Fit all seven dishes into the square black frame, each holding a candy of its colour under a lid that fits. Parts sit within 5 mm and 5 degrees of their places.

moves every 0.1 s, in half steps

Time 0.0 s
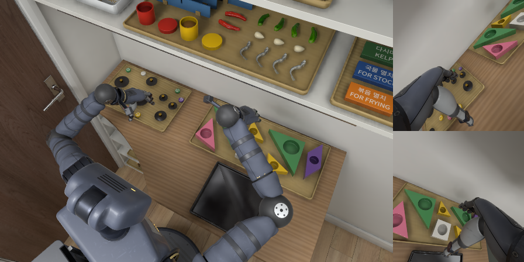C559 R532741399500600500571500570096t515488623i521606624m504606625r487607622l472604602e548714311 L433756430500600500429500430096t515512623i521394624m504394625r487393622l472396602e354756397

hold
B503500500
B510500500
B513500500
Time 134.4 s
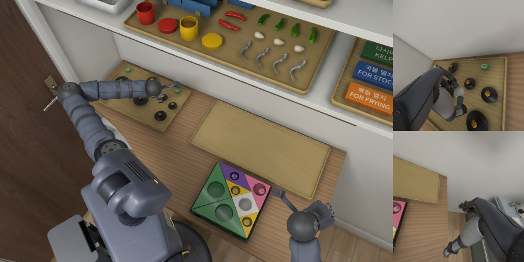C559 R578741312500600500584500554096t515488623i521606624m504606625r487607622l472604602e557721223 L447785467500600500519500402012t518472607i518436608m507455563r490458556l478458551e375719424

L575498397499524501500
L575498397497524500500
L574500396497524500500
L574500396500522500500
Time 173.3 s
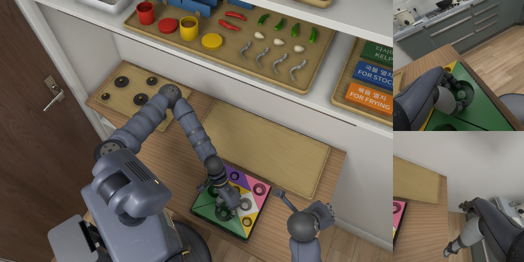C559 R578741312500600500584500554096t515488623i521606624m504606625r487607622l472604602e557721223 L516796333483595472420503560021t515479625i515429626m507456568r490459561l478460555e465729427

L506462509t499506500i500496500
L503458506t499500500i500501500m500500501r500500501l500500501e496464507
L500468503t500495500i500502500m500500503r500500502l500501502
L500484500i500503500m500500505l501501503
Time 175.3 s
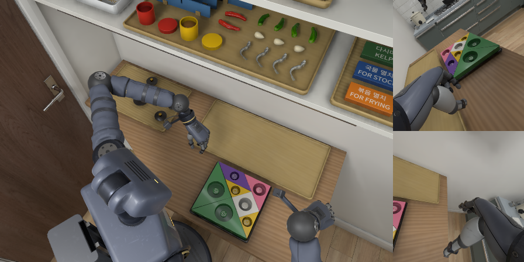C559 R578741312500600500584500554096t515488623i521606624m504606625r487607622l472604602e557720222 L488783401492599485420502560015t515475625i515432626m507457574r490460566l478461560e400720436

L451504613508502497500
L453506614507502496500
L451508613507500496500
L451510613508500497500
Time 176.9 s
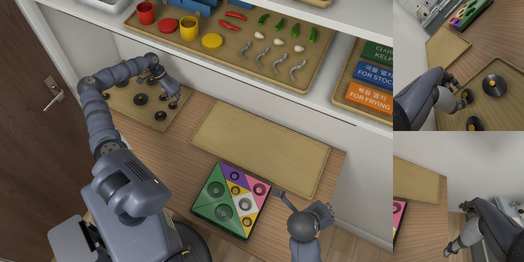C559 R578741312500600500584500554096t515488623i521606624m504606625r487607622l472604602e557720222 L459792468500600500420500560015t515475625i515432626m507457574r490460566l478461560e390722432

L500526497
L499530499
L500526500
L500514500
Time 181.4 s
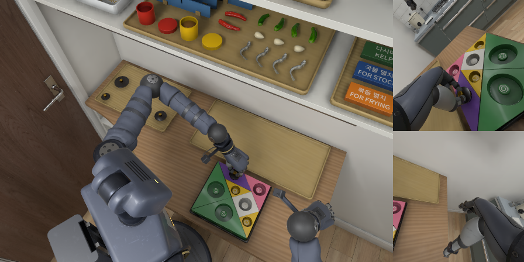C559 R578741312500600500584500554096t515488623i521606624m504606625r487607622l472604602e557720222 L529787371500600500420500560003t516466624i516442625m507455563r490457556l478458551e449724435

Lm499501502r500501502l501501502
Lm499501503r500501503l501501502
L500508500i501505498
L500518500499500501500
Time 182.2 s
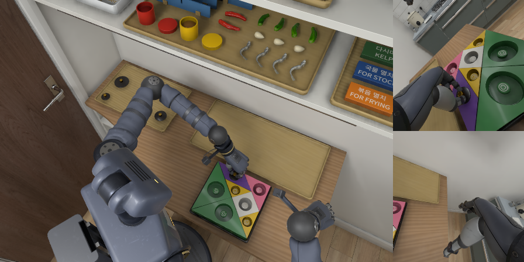C559 R578741312500600500584500554096t515488623i521606624m504606625r487607622l472604602e557720222 L529791371499600500420500560003t515467624i516442625m506456566r490458559l479459553e449726435

hold
hold
Li500503499l500500501
Lt500499500i500501500l500500501
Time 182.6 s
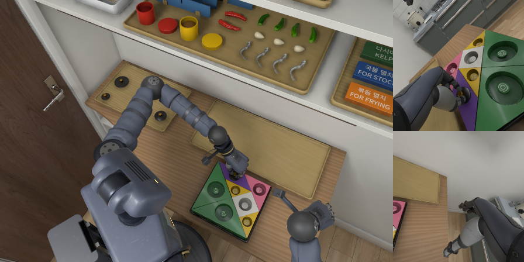C559 R578741312500600500584500554096t515488623i521606624m504606625r487607622l472604602e557720222 L529791371500600500420500560003t515467624i516441625m506456566r490458559l478459554e449726435

Lt500501500i500499500l500500499
Lt500503500i500498500l500500499
Lt500504500i500497500
Lt500504500i499496500
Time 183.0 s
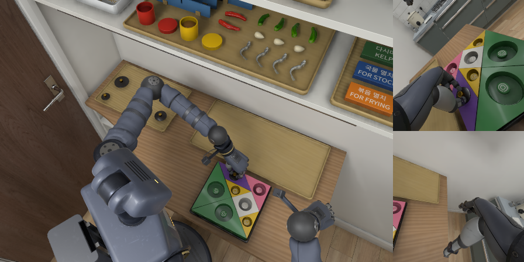C559 R578741312500600500584500554096t515488623i521606624m504606625r487607622l472604602e557720222 L529791371500600500420500560008t515470625i516439625m506456566r490458559l478459553e449726435

Lt500505500i499494500m500501503r500501503l501501502
Li499495500m500501505r500501505l501501504
Li500496500m500500505l500501503
Li500498500m500500504r500501503l500500503
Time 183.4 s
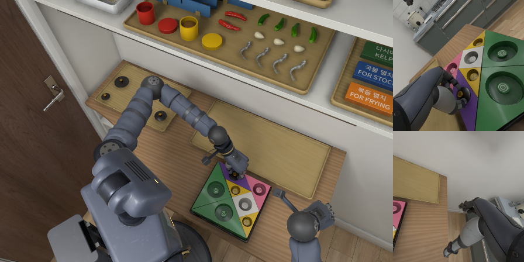C559 R578741312500600500584500554096t515488623i521606624m504606625r487607622l472604602e557720222 L529791371500600500420500560014t515474625i515433625m506457571r490459564l478460556e449726435

Lr500500502l500500502
Lm500500502r500500502
Ll500500502
hold
L499496501
L493476507l501501501
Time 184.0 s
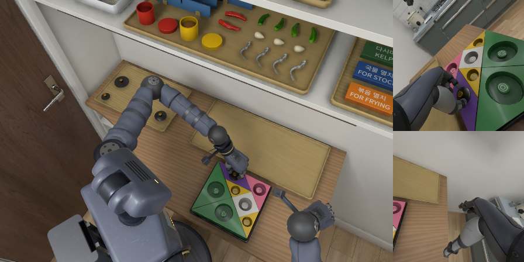C559 R578741312500600500584500554096t515488623i521606624m504606625r487607622l472604602e557720222 L528790371499600500420500560015t515474625i515432625m506457574r490459566l478460559e449726435

L482458518
L453462546e432474519
L428476572m500500501e394478524
L412486587
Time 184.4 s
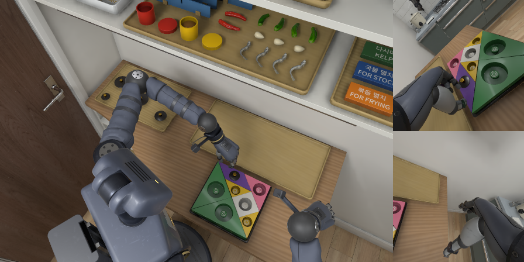C559 R578741312500600500584500554096t515488623i521606624m504606625r487607622l472604602e557720222 L517783383500600500420500560015t515474625i515432625m506457574r490459566l479461560e435721438

L406492590
L408494589
L410496589
L409500590
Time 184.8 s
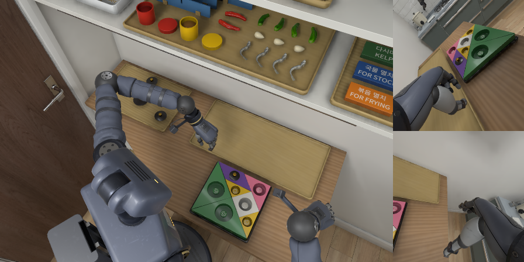C559 R578741312500600500584500554096t515488623i521606624m504606625r487607622l472604602e557720222 L497782403500600500420500560015t515474625i515432625m506457574r490459566l479461560e406721437

L408504591
L408506591
L409508590
L410512589
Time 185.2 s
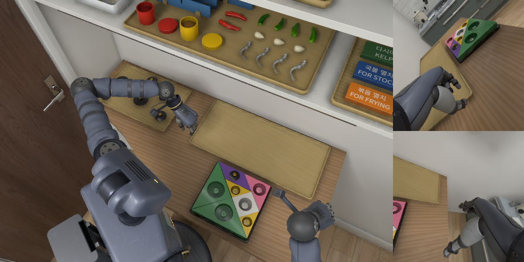C559 R578741312500600500584500554096t515488623i521606624m504606625r487607622l472604602e557720222 L476783423500600500420500560015t515474625i515432625m506457574r490459566l479461560e385720430

L410516589
L410518589e456498473
L410520589e466502477
Re500504503 L415524584e477504483
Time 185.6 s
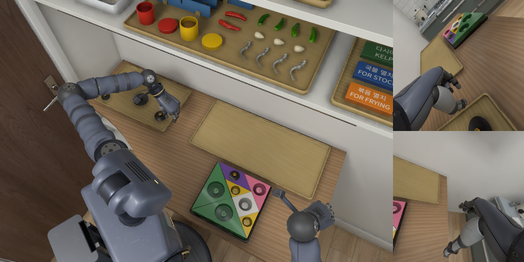C559 R578741312500600500584500554096t515488623i521606624m504606625r487607622l472604602e557721223 L457787442500600500420500560015t515474625i515432625m506457574r490459566l479461560e374719423

L423524576
L442518558
L459512541
L479506521
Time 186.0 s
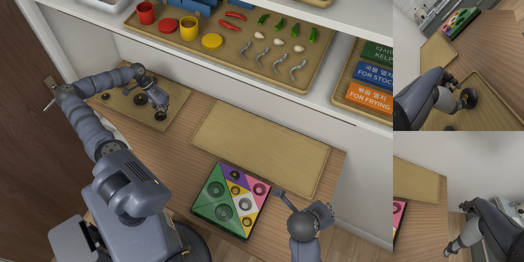C559 R578741312500600500584500554096t515488623i521606624m504606625r487607622l472604602e557721223 L445791453500600500420500560015t515474625i515432625m506457574r490459566l479461560e372720422

L494502506
hold
hold
hold
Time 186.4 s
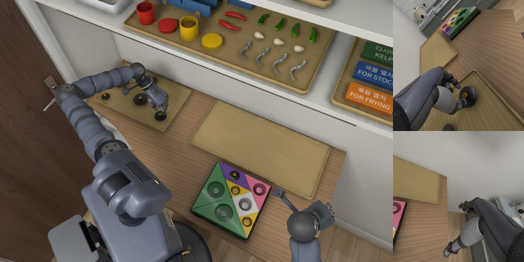C559 R578741312500600500584500554096t515488623i521606624m504606625r487607622l472604602e557721223 L445791453499600500420500560015t515474625i515432625m506457574r490459566l479461560e372720422

L501514499501500499500
L503528500
L500532500
L500526500
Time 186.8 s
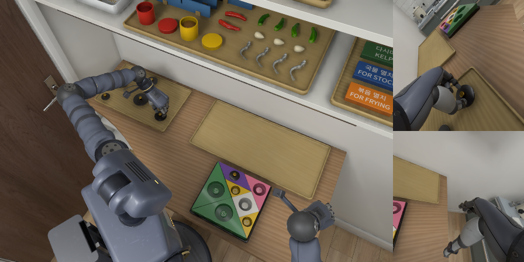C559 R578741312500600500584500554096t515488623i521606624m504606625r487607622l472604602e557721223 L445797453500600500420500560015t515474625i515432625m506457574r490459566l479461560e373720423

L500516500
hold
hold
hold
Lt500494500i500505500
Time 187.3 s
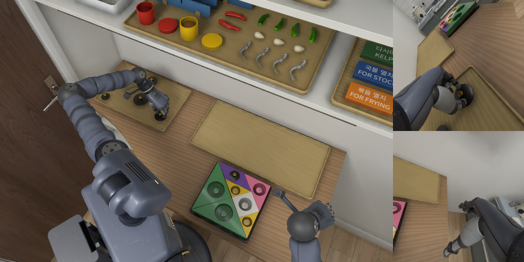C559 R578741312500600500584500554096t515488623i521606624m504606625r487607622l472604602e557721223 L445798454500600500420500560015t515474625i515432625m506457574r490459566l479461560e374720423

hold
Li500505500
Lt500495500i500505500
Lt500495500i501505500
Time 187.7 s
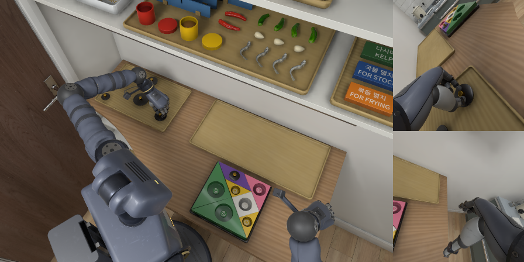C559 R578741312500600500584500554096t515488623i521606624m504606625r487607622l472604602e557721223 L445798453500600500420500560005t515468625i515438626m506457574r490459566l479461560e374720423

Lt500495500i501506500
Lt500500499i501506500
Lt500496499i500503499
Lt501491497i501507497m500500498r500500499l500499498
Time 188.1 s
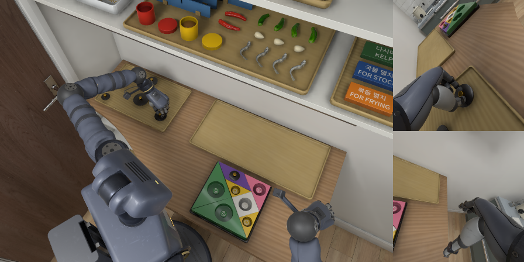C559 R578741312500600500584500554096t515488623i521606624m504606625r487607622l472604602e557721223 L445798453500600500420500560003t515467625i516441626m506457574r490459566l479461560e374720423

Lt501486496i501510496m500500497r500500497l500500497
Lt501486496i502511496
Lm500500497r500500497l501500497
Lm500500497r500500497
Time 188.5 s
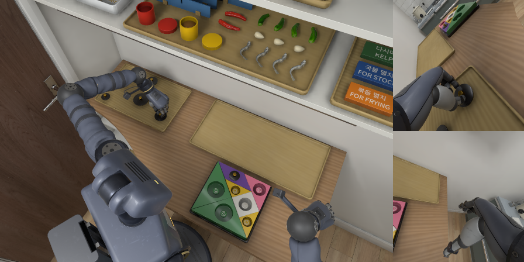C559 R578741312500600500584500554096t515488623i521606624m504606625r487607622l472604602e557721223 L445798454500600500420500560001t515465624i516441626m506457571r490459562l479461556e374720423

Lt501488496m500500497l501499498
Lm500500497r500500497l500500498
hold
L500496500m500500497r499500497l500500498
L500476500
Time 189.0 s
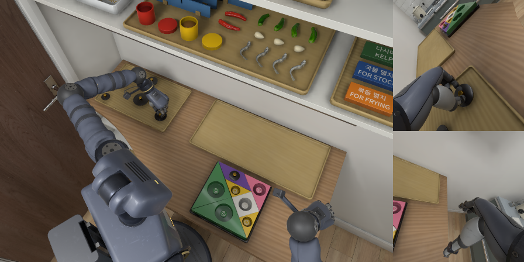C559 R578741312500600500584500554096t515488623i521606624m504606625r487607622l472604602e557721223 L445797454500600500420500560001t515465624i516441626m506456567r490460559l479461554e374720423

L503454497i501512496m500500497r500499498l500499498
L516440485
L536440468
L561454445m500499498r499499499l500499499
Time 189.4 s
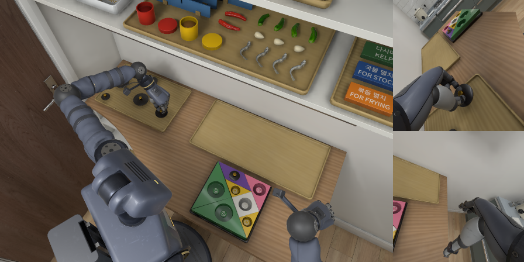C559 R578741312500600500584500554096t515488623i521606624m504606625r487607622l472604602e557721223 L449786450500600501420500560001t515465624i516441626m506456564r490459557l479460552e372719421

L582470427
L591480418
L591482416r500499499
L591484416
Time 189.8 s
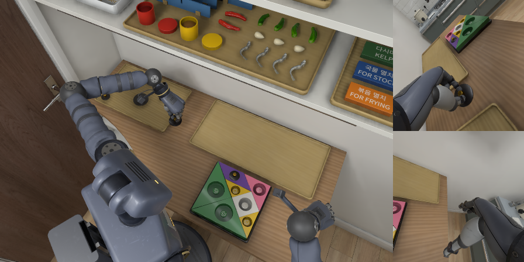C559 R578741312500600500584500554096t515488623i521606624m504606625r487607622l472604602e557721223 L468781433500600501420499560002t515465624i516441626m506455563r490458556l478459551e377720425

L591486416e559502534
L592490417
L592492417
Re501502499 L592494417e592496536
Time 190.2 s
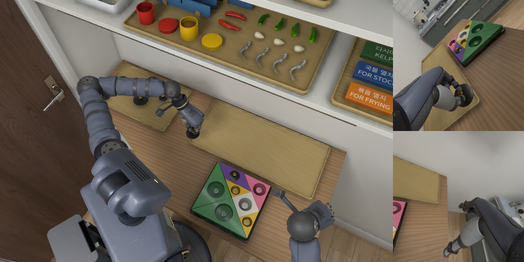C559 R578741312500600500584500554096t515488623i521606624m504606625r487607622l472604602e557720222 L488778415500600501420499560002t515465624i516441626m506455563r490457556l478459551e392722433

L592494417e603488533
L592494417e610490526
L591500416e616496518
L591502416
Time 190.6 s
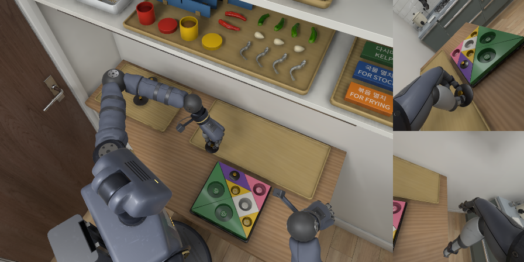C559 R578741312500600500584500554096t515488623i521606624m504606625r487607622l472604602e557721223 L508778397500600501420499560002t515465624i516441626m506455563r490457556l478459551e417719439

L591504416
L592506417
L592508417e626498477
L592510417
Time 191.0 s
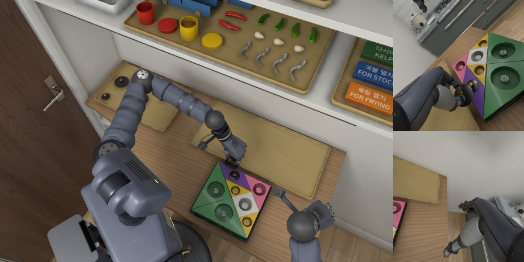C559 R578741312500600500584500554096t515488623i521606624m504606625r487607622l472604602e557721223 L529779378500600500420500560002t515465624i516441626m506455563r490457556l478459551e444719436

L591512418
L585514421
L577514430e591508450
L560510447
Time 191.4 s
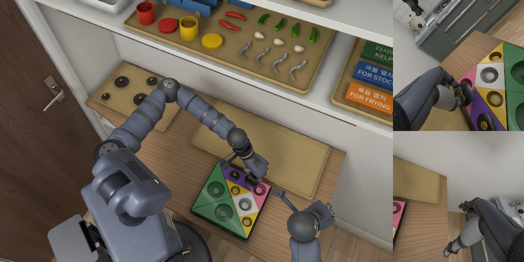C559 R578741312500600500584500554096t515488623i521606624m504606625r487607622l472604602e557721223 L547782361500600500420499560002t515465624i516441626m506455563r490457556l478459551e468721426

L541508465
L520504483
hold
L500500503
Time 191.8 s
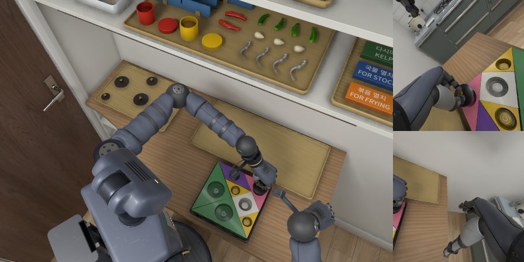C559 R578741312500600500584500554096t515488623i521606624m504606625r487607622l472604602e557721223 L553783356500600500420500560002t515465624i516441626m506455563r490457556l478459551e474722422

hold
hold
hold
L501520501
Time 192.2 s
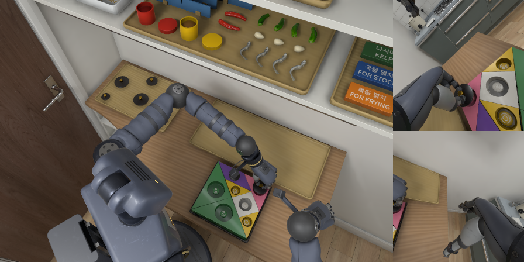C559 R578741312500600500584500554096t515488623i521606624m504606625r487607622l472604602e557721223 L553783356500600500420500560002t515465624i516441626m506455563r490457556l478459551e474722422

L503538503
L503540503
L501530501
L500516500500502500500
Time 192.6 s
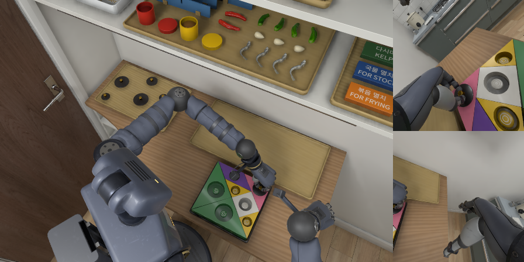C559 R578741312500600500584500554096t515488623i521606624m504606625r487607622l472604602e557721223 L554791357500600500420500560002t515465624i516441626m506455563r490457556l478459551e474727421

hold
hold
hold
Lt501494498i501506498
Lt500499500i500500501
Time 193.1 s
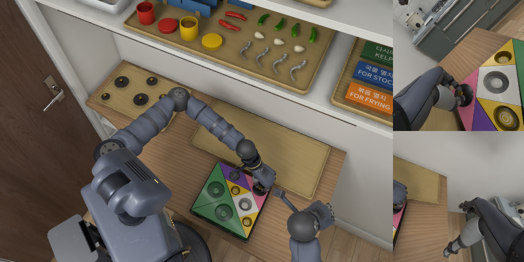C559 R578741312500600500584500554096t515488623i521606624m504606625r487607622l472604602e557721223 L554791357500600500421500561003t515466624i516441626m506455563r490457556l478459551e474727421

Lt500501500i500498500
Lt500503500i500497500
Lt500504500i499496499
Lt500507500i499493500m500500502r500501502l500501502
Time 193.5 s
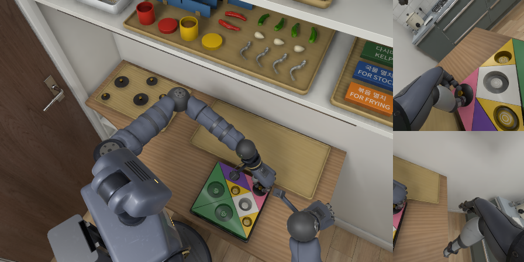C559 R578741312500600500584500554096t515488623i521606624m504606625r487607622l472604602e557721223 L553791357500600500421500561008t515470625i515437625m507455563r490457556l478459551e474727421

Li499493500m500503504r500503503l501503503
Li500496500m500501507r500502506l501502505
Lm500500504r500501504
Lm500500503r500500503
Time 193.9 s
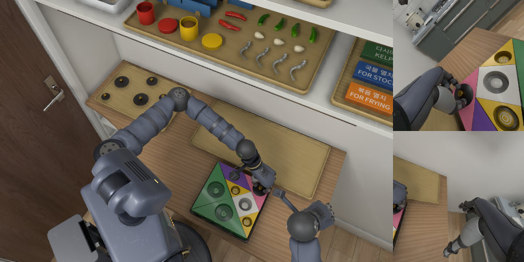C559 R578741312500600500584500554096t515488623i521606624m504606625r487607622l472604602e557721223 L553791357500600500421500561015t515474624i515432626m507457569r490460562l479461556e474727421

Lm500500502r500500502l500500502
Lr500500502
Lm500500502r500500502l500500502
Lm500500502r500500502
L496486504m500500502r500500502l501500502
L491462511m500500502r500500502e487474513
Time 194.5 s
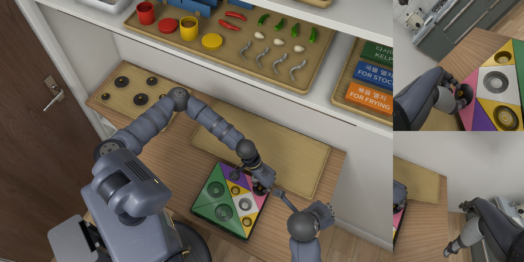C559 R578741312500600500584500554096t515488623i521606624m504606625r487607622l472604602e557721223 L553790357500600500421500561015t515474624i515432626m507457572r490460565l479461559e474727421

L472456534m500500502l500500501e467470527
L443470568m500499502e426478551
L422484592e402488557
L415490601
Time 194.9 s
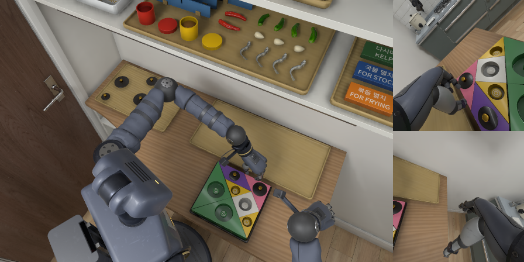C559 R578741312500600500584500554096t515488623i521606624m504606625r487607622l472604602e557721223 L543783370500600500420500561015t515474624i515432626m507457574r490460566l478461560e460722431

L413494600499500501500
L413496600
L415496601e382500523
L415496601e384498514
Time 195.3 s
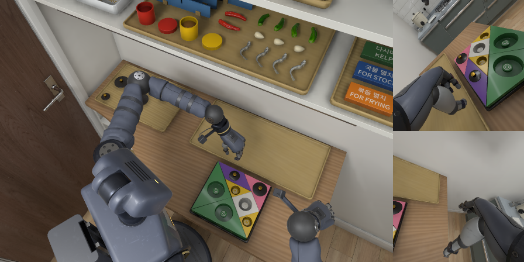C559 R578741312500600500584500554096t515488623i521606624m504606625r487607622l472604602e557721223 L524782392500600500420500560015t515474624i515432626m507457574r490460566l478461560e434722439

L415498601e387498505
L415502599e395500497
L416502600e404496491
L416504600
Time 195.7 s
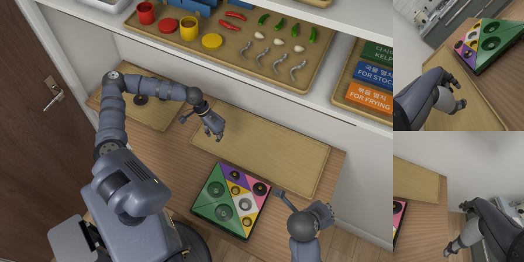C559 R578741312500600500584500554096t515488623i521606624m504606625r487607622l472604602e557721223 L505782414500600500420500560015t515474624i515432626m507457574r490460566l478461560e410721438

L416504600
L415506601
L415510601
L416512600
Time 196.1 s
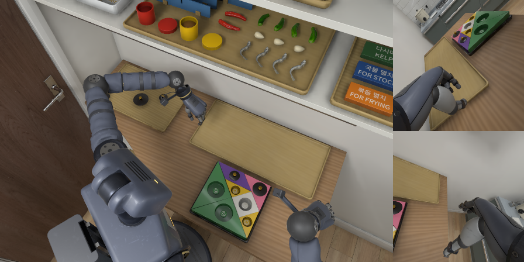C559 R578741312500600500584500554096t515488623i521606624m504606625r487607622l472604602e557721223 L486783436500600500420500560015t515474625i515432626m507457574r490460566l478461560e394722434

L416512600
L416512600
L416516600
L417518599
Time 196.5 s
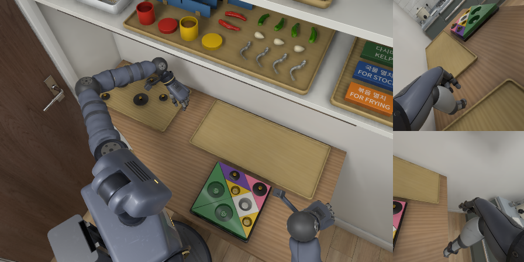C559 R578741312500600500584500554096t515488623i521606624m504606625r487607622l472604602e557721223 L468786458500600499420501560015t515474624i515432626m507457574r490460566l478461560e388722431

L419518597
L425518592
L435516576e524502513
L452512556
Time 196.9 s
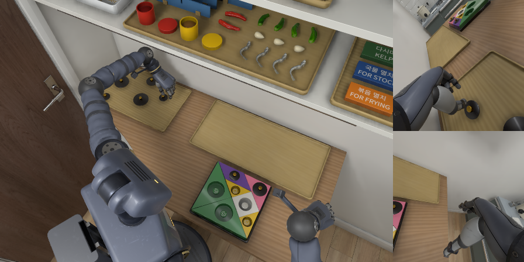C559 R578741312500600500584500554096t515488623i521606624m504606625r487607622l472604602e557721223 L451790477500600499420501560015t515474624i515432626m507457574r490460566l478461560e391723433

L473506535
L489504514
hold
hold
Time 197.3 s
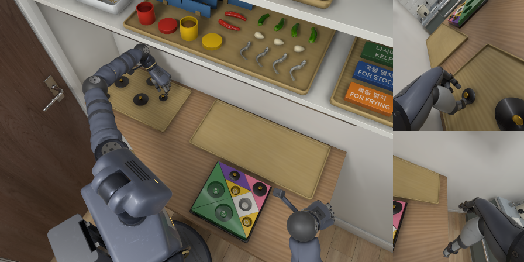C559 R578741312500600500584500554096t515488623i521606624m504606625r487607622l472604602e557721223 L447791482500600500420500561015t515474625i515432626m507457574r490460566l478461560e394723434

L499514496
L496530496
L497532497
L500526500
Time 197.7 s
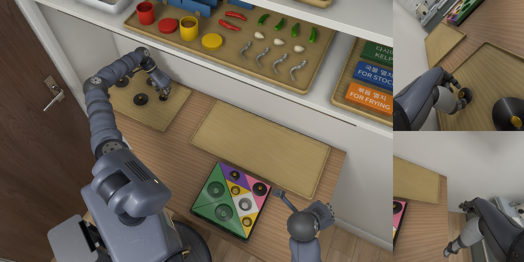C559 R578741312500600500584500554096t515488623i521606624m504606625r487607622l472604602e557721223 L447796481500600500420500561015t515474625i515432626m507457574r490460566l478461560e394724434

L500516500
hold
hold
hold
Lt500494500i500506500
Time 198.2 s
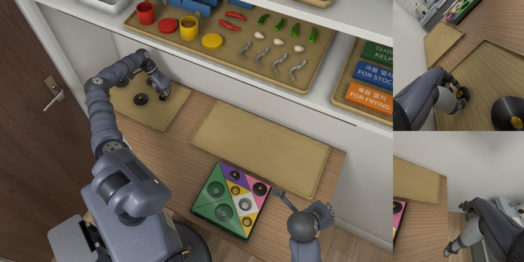C559 R578741312500600500584500554096t515488623i521606624m504606625r487607622l472604602e557721223 L447798481500600500420500561015t515474625i515432626m507457574r490460566l478461560e395725434

hold
Li500506500
Lt500495500i501506500
Lt500495500i501506500
